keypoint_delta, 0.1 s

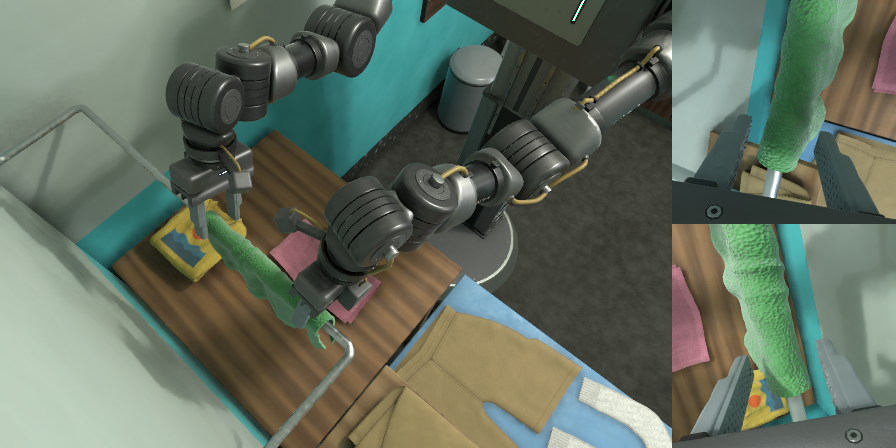R -197 622 330, -13 93 -34, -64 -34 -69, 52. L -43 623 192, -33 93 -15, 64 34 69, 52. Base. Camera 1882, -2 89 46, 100 2 0

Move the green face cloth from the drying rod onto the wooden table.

R496507496504501505503505504 L496507495504500506503504505 B500500500
